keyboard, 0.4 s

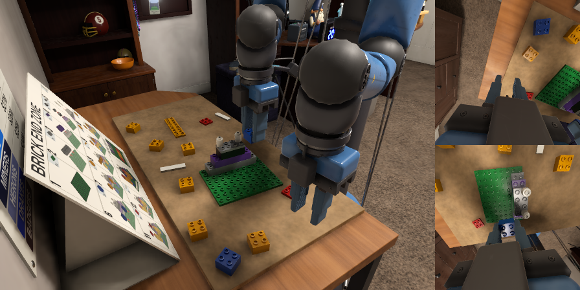R 68 321 554, 0 100 1, -48 -1 88, 30. L 133 336 328, 0 100 0, -64 0 77, 27. Base. Camera 446, -2 54 84, 100 4 0

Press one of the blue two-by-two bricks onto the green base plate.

R> d12 f55 s22 e5 x30
